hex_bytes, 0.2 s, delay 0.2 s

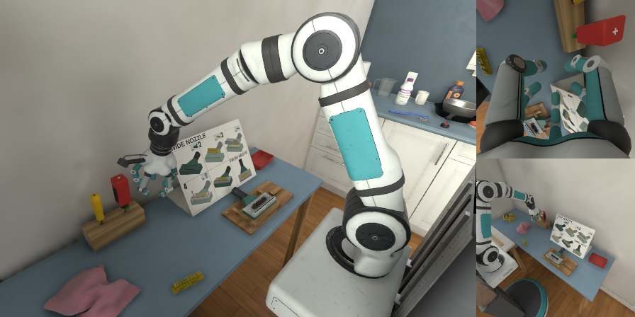R -226 512 625, -26 96 11, 32 -3 95, 57, tips 0 -37 147, 35 -11 146, 22 30 147, -21 29 146, -34 -11 147. Base. Camera 753, 4 53 85, 100 -8 0

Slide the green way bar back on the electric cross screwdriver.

72D810A2B7F180C856A38800800800800800800800800800800800800800800800800800800
